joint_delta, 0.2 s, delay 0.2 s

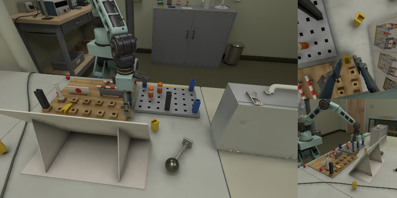R joints -22 46 20 87 -19 50 -53, 486 325 70, 0 0 -100, 98 20 0, 45. Torso joints 279. Base. Camera 961 534 533, -76 -18 -63, -26 97 3

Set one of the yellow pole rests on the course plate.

R498507497503497490503500 B500500500
